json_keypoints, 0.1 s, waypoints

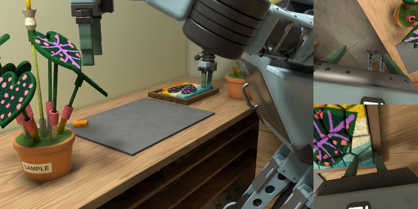R 95 -748 46, 8 8 -99, -67 -74 -11, 44. L 512 305 373, -1 -1 -100, 0 -100 1, 110. Base. Camera 412 973 470, -3 -96 -29, -100 4 -2
{"right": {"points": [86.0, -758.4, 165.7, 116.7, -724.7, 50.1, 73.9, -772.0, 42.8]}, "left": {"points": [512.9, 305.4, 492.8, 512.2, 239.7, 373.2, 512.3, 369.7, 372.5]}, "base": [0.0, 0.0, 0.000]}

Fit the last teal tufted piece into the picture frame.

{"right": {"points": [83.2, -761.8, 165.1, 121.8, -718.9, 52.3, 68.0, -778.5, 40.4]}, "left": {"points": [512.4, 304.6, 492.5, 512.3, 239.5, 372.5, 512.3, 369.5, 372.4]}, "base": [-0.4, -0.2, 0.000]}
